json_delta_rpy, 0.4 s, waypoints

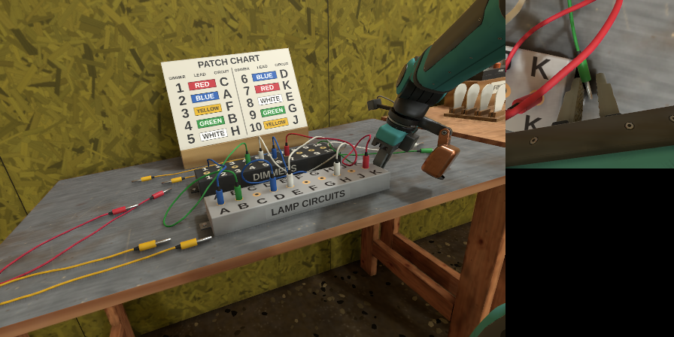R 404 -233 26, 37 6 -93, 17 -99 0, 19. Camera 4 355 312, 81 -46 -36, -53 -84 -11

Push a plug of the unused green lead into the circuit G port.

{"arm": {"position": {"x": 2.8, "y": 0.7, "z": -6.1}}}
